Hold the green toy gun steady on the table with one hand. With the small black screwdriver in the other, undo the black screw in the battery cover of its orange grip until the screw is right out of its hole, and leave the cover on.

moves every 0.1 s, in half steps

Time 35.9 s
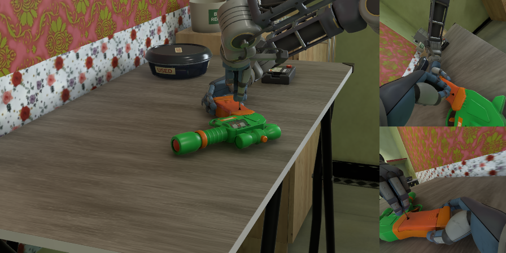C519 R515605586508545411400500491044t513510605i520567605m505567605r491537546e606555602 L522593567498599511498511401000t513457602i520454605m505456604r491463547e590519513

Rt501517497 Lm499506497
Ri499495500
Rt500519497i499494500
Rt501521496i499493500m500490498 L506536494494496496500
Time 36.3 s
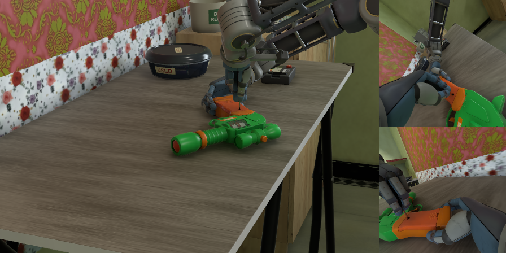C519 R515605586508545411400500491045t513510604i520567605m505567605r491537546e606555602 L522593567498599511498511401000t513457602i520454605m504456604r491463547e590520513

Ri499492499 L508538493496476496500
Rt501522496 L510542495496454498500
L510542495494444498500
Rt501521496 L510542495494442496500
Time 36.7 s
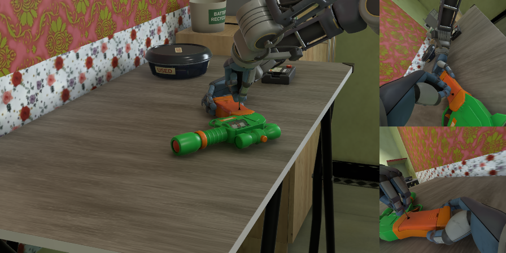C519 R515605586509545411400500491044t513510604i520567605m505567605r491537546e606555602 L522594567495599510531511406000t513457602i520455605m504456604r491463547e596512513

Ri500493500 L510540495496442496500e530482526
L510540495496442496500
Rt500519497m500491498 L508540495496442496500
L508540495496444496500
